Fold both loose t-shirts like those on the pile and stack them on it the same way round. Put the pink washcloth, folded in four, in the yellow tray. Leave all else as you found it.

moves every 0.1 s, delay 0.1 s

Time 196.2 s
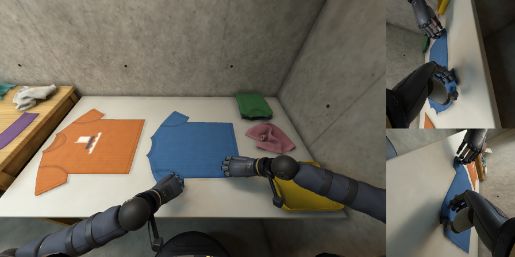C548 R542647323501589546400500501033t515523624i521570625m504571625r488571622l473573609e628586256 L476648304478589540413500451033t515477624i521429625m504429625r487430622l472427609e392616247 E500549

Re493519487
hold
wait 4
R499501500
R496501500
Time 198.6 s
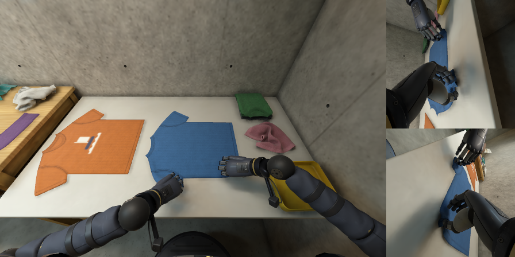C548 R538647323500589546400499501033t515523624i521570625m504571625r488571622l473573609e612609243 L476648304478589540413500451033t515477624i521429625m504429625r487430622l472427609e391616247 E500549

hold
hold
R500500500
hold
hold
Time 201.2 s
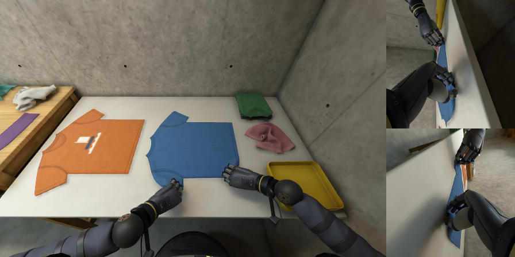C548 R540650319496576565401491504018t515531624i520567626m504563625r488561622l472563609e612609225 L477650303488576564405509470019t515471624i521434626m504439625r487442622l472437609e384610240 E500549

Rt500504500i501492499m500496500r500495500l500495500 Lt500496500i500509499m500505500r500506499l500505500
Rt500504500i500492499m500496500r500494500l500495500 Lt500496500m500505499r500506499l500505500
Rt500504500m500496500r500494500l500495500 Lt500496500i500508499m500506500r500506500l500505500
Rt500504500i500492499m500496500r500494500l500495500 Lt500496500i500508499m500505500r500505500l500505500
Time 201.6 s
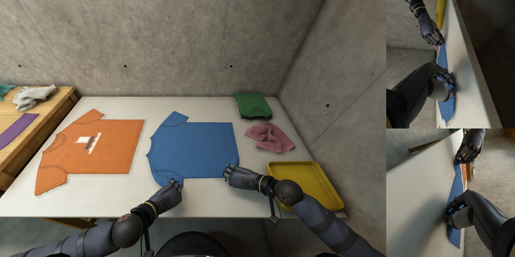C548 R540650319495576565401490504009t515536624i521562626m504558625r488554622l472557609e612609225 L477650303488576564405510470009t515466624i521439626m504445625r487449621l472444609e384610240 E500549

Rt500505500i500492499m500495500r500494500l500495500 Lt500496500i501509499m500505500l501505500
Rt500505500i500492499m500495500l501495500 Lt500496500i501509499m500506499l501505500
Rt500505500i500491499m500495500 Lt500495500i500510498
Rt500507500i500491499m500494500 Lt500495500i500511497m500504499
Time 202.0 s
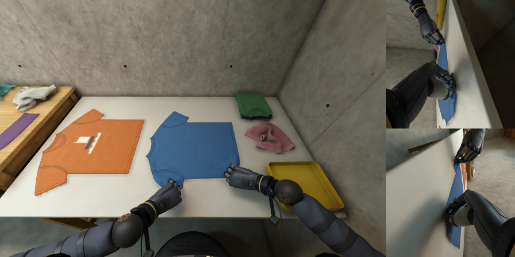C548 R540650319495576565401490504002t515540625i520559627m504554626r488548622l472551609e612609225 L477650303488576564405510471001t515463625i521443627m504450626r487453621l473450609e384610240 E500549

Ri501490498m500493499l500499500 Lt500493499
Rt500505498m500497498r500499500 Lt500492499
Rt501522493i499483495m501491496 Lt501484494i499511496m500506497
Rt503536485i497476491m501488494 Lt503470486i498519492m501510494
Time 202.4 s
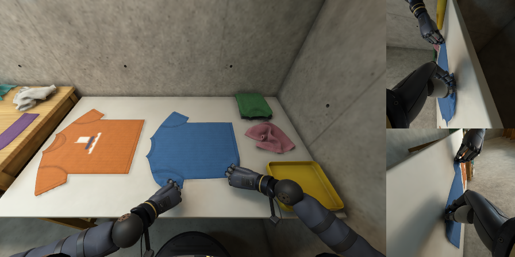C548 R540649319495576565401490504000t516539626i522557627m504552627r488547622l472549609e612609225 L477650303488576564405510470000t515461626i521446627m504450627r487453621l473451609e384610240 E500549

Rt505545477i497471487m501484492 Lt505460477i497525488m502514492
Lt505462479m502513493
Rt505541478
hold
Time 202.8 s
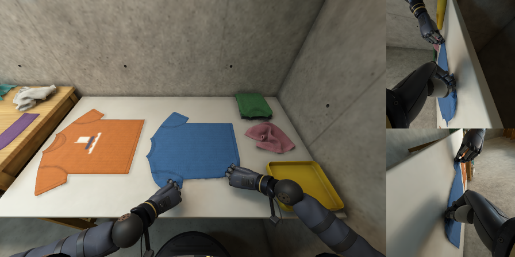C548 R540650319496576565401491504000t516544625i521550625m505552627r488547622l472549609e612609225 L477650303488576564405510470000t516458624i522445627m503453626r487453621l473451609e384610241 E500549

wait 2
R501503501498500499500 L499503500498500501500
R500498504493500499500 L498494504496501501500
R500492506487499498500 L498484509493501501500
R500487509485499498500t504538480i497479490m500485492 L499478514492502501500t504467482i496524489m502510494
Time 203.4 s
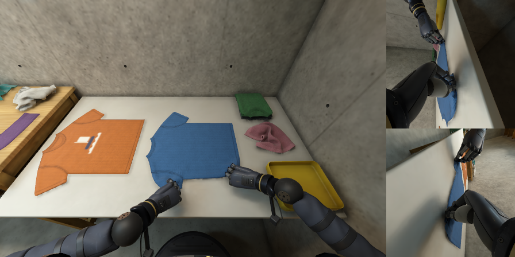C548 R540649319496580559400492505000t516544625i521550626m505552628r488547622l472549609e612609230 L476648304488578561405508471000t516457624i523446627m503453626r487453621l473451609e383609245 E500549

R500486509485499498500t503531486i498483492m499487493 L499478516492503500500t503474488i497519492m502508496
R500488510484499498500t502522491i498488495m501489495 L499479517491503500500t501482493i497515495m501506497
R500490510484499498500t503521492 L499481519491504500500t500483493
R499491512483500499500e490503536 L499484523490505499500
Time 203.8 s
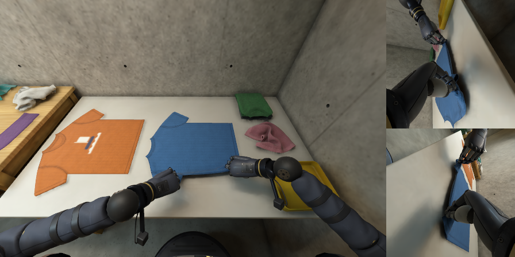C548 R540644322498592539400496504000t514545625i521551626m502552627r488547622l472549609e612610245 L476639311490585552403504474000t517458624i519444627m504452626r487453621l473451609e382604259 E500549

R499493514483500499500e487503537 L498486527489505499500
R499493516483499499500 L498486531488505500500
R500494517483498499500 L498488534488506500500
R501496517483499499500 L498490535488507499500
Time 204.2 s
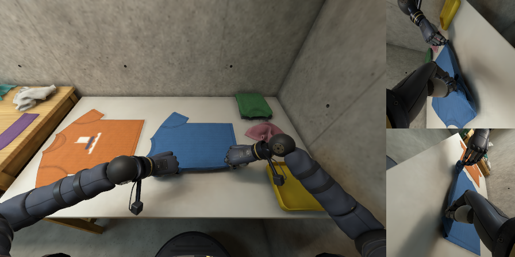C548 R540641328499599515400498504000t515544625i521552626m504552628r488547622l472549609e606610261 L475633323493592538402500481000t518458625i521445627m505452626r487453621l473451609e383597274 E500549

R500497517483499499500t502523491i499485494 L498493533487507498500
R500499516484499500500t502522491i499486494 L498498531487507498500t500478490i498517493m500507496
R500500516484499500500t502523491i498485494 L498502529487506498500t500474488i498519492m500508495
R500502515484499500500t502527488i497484493m501488493 L499506528487506499500t501471486i498521491m501509495
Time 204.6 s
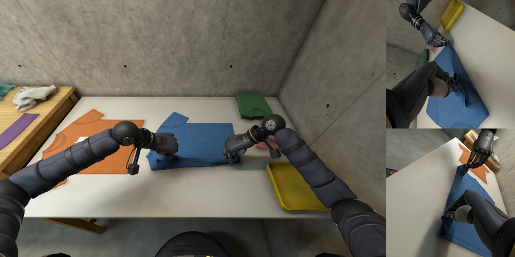C548 R540641334499599489400500502000t515545625i523551626m504552628r488547622l472549609e599608275 L475631336498598521400499492000t517458624i520445627m504453626r487453621l473451609e387593285 E500549

R500502515485499500500t502523491i497486494m501489494 L499508527487506499500t502468484i499524490m502509495
R500503514485499500500t503527489i499483493m501488494 L499509525487506499500t502466481i497526488m501510494
R500503514486500500500t504530486i501480491m502487493 L498510524487506500500t501464479
R501503513486500500500t505534483i500478490m503486492 L498511523487505500500
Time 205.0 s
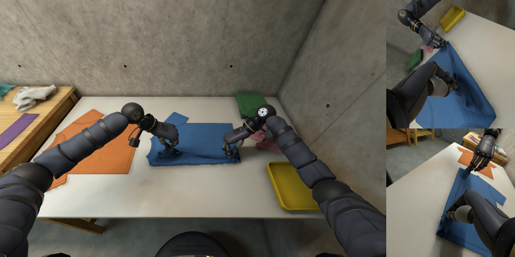C548 R540641339499594466400499501000t514545625i519552626m502552628r488547622l472549609e591605287 L474635347500600501400500501000t519457624i523446627m507452626r487453621l473451609e398592295 E500549

R501503512487500500500t506537481i499477489m504485492 L499511521488504501500m498512493
R500504511488500499500t507539478i496477488 L499511520488504501500
R500505510488500499500m504484491 L499511519488504501500
R501506510488500500500t504535481i496477489m500484491 L499513518488503501500
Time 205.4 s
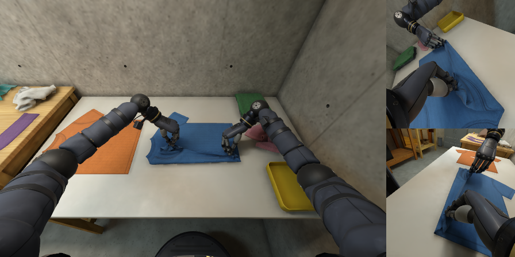C548 R541643344499586449400500501000t516547625i523552626m505553628r488547622l472549609e582600297 L474639355499598482400500508000t519456624i523446627m505453626r487453621l473451609e412591304 E500549

R501506509489500500500t502528487i496481492m500485493 L500513515489503502500
R500504505t502519492i497486494m501488494 L500508509
Rt501518493 L499502503498500501500t501471485i496522490m500509494
Lt499479490i497518493m500506496
